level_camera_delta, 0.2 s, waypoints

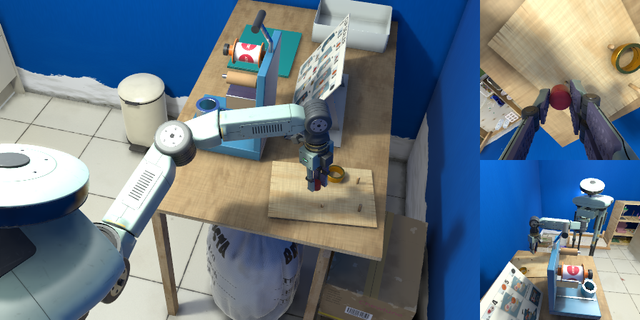R 239 1079 952, 12 99 -2, 74 -8 67, 26. Base. Camera 1196, 2 72 69, 100 -2 0

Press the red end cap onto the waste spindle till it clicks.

R444477527496515477488 B500500500
